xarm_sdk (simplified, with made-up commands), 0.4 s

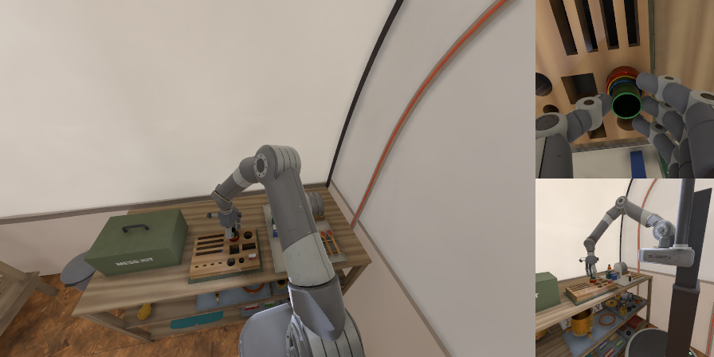R 610 167 124, 2 -3 -100, 96 -28 3, 32, tips 0 -27 175, 30 22 177, 0 29 178, -30 22 177. Base. Camera 22 134 959, 74 -21 -64, -27 -96 0
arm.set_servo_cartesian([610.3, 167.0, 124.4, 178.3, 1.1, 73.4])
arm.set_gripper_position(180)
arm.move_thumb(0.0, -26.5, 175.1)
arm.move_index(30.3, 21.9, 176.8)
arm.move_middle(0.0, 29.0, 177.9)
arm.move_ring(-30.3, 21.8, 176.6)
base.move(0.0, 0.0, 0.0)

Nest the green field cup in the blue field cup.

arm.set_servo_cartesian([610.4, 167.2, 114.2, 178.2, 1.1, 73.5])
arm.set_gripper_position(96)
arm.move_thumb(0.0, -20.7, 173.2)
arm.move_index(30.3, 21.8, 176.9)
arm.move_middle(0.0, 20.7, 175.9)
arm.move_ring(-30.3, 22.2, 176.6)
